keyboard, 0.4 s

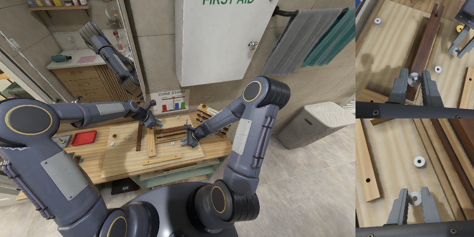R 31 689 376, -57 82 4, 6 -1 100, 18. L -108 561 436, 51 82 26, 45 0 -89, 19. Base. Camera 743, 0 76 65, 100 0 0

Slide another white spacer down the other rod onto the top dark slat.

R> d30 r72 w36 x8 L> f47 x8
